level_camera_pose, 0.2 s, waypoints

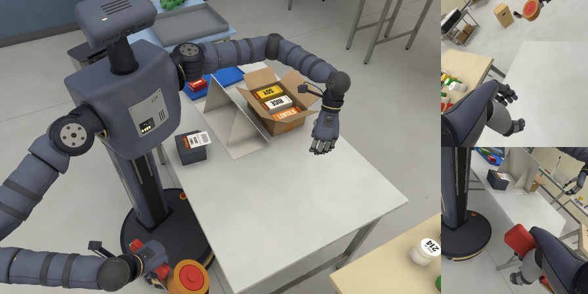R -227 899 349, -7 100 5, 60 0 80, 6, tips -3 11 123, 20 33 74, 5 30 76, -8 23 75, -18 29 88. L 303 785 716, -4 97 25, 18 -24 95, 44, tips 15 -18 124, 21 -76 126, 4 -77 125, -13 -76 122, -28 -78 109. Base. Camera 1024, -2 75 67, 100 3 0
R443725337493600505560500580006t500500500i500500500m500500500r500500500l500500500 L576696429496597525518476595044t500500500i500500500m500500500r500500500l500500500 B500500500

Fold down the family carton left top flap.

R443724337494600505560500580005t500501500i500501497m500501496r500499496l503499499 L580699443491593536504464593024t501481496i500510498m500504499l500501500
